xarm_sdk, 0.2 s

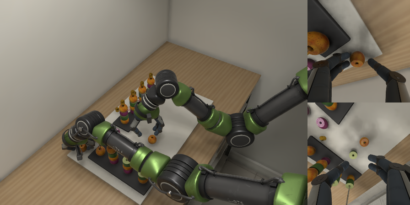R 581 -17 130, -1 0 -100, -77 -64 1, 45, tips 0 -31 145, 12 30 147, -12 30 147. L 826 103 37, 22 -26 -94, 77 64 0, 42, tips 0 30 145, 12 -29 146, -12 -29 147. Base. Camera 300 519 900, 30 -63 -71, -90 -43 0
right.set_servo_cartesian([580.6, -16.5, 130.4, 179.3, 0.2, -50.3])
right.set_gripper_position(300)
right.move_thumb(0.0, -31.4, 145.4)
right.move_index(11.5, 30.1, 147.0)
right.move_middle(-11.5, 30.3, 146.6)
left.set_servo_cartesian([826.3, 103.2, 37.2, -179.8, 19.8, 130.0])
left.set_gripper_position(283)
left.move_thumb(0.0, 30.3, 145.2)
left.move_index(11.5, -28.9, 146.3)
left.move_middle(-11.5, -28.6, 146.8)
base.move(0.0, 0.0, 0.0)

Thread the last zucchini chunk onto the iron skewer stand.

right.set_servo_cartesian([589.9, 8.7, 81.6, 179.7, 0.1, -50.2])
right.set_gripper_position(303)
right.move_thumb(0.0, -31.2, 145.3)
right.move_index(11.5, 30.2, 146.9)
right.move_middle(-11.5, 30.3, 146.5)
left.set_servo_cartesian([826.5, 103.6, 32.0, -179.9, 19.9, 130.0])
left.set_gripper_position(235)
left.move_thumb(0.0, 26.3, 145.2)
left.move_index(11.5, -25.8, 146.3)
left.move_middle(-11.5, -23.6, 146.8)
base.move(0.1, 0.1, 0.0)
